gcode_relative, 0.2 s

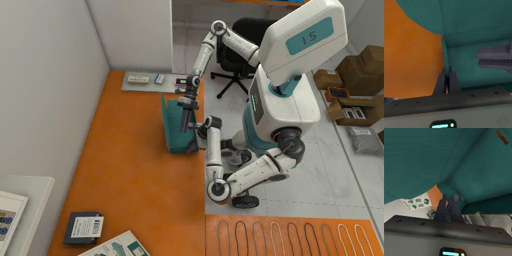R 459 14 853, 16 79 -60, -64 -38 -67, 12. L 433 90 780, 42 6 -91, 14 -99 0, 9. Base. Camera 461 603 1793, -4 -54 -84, -100 -1 5

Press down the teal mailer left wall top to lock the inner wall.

T1 G91 G1 X10.3 Y19.6 Z1.3 A-0.1 B-7.7 C2.5 S8.6
T2 G91 G1 X0.0 Y0.0 Z0.0 A0.0 B0.0 C0.0 S7.8
